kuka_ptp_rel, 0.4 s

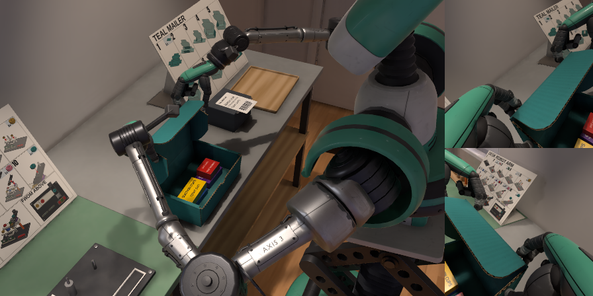R joints 78 49 -67 103 79 -50 26, 559 -57 931, -7 36 -93, 86 50 13, 39, tips 15 20 124, 24 73 125, 6 73 125, -10 40 66, -22 39 60. L joints 58 53 -41 103 82 -60 11, 558 143 932, -7 -37 -93, -86 49 -13, 39, tips 15 -20 125, 24 -74 125, 6 -73 126, -9 -40 65, -22 -39 59. Torso joints 203. Base. Camera 12 793 1635, 36 -68 -64, -89 -46 -1

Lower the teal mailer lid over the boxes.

R: PTP_REL {A1 -6.68, A2 7.20, A3 -2.37, A4 12.46, A5 -21.34, A6 12.06, A7 9.60}
R: GRIP(37.5)
L: PTP_REL {A1 -12.85, A2 9.18, A3 2.19, A4 12.47, A5 -8.45, A6 18.08, A7 0.01}
L: GRIP(38.2)
